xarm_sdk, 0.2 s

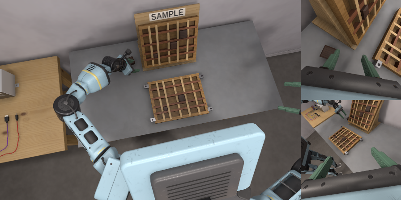R 531 -314 350, 5 82 -58, 100 -9 -3, 110. L 546 414 100, 45 -37 -81, -63 -78 1, 62. Base. Camera 159 180 1113, 21 7 -98, 32 -95 0
right.set_servo_cartesian([530.7, -313.7, 350.2, -176.9, -54.7, 82.4])
right.set_gripper_position(850)
left.set_servo_cartesian([546.3, 414.1, 99.7, 179.6, -35.4, -38.6])
left.set_gripper_position(479)
base.move(0.0, 0.0, 0.0)

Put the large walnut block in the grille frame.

right.set_servo_cartesian([531.0, -313.7, 349.8, -176.8, -54.7, 82.3])
left.set_servo_cartesian([571.5, 444.2, 94.8, 179.9, -35.0, -44.3])
base.move(0.1, -0.2, 0.0)
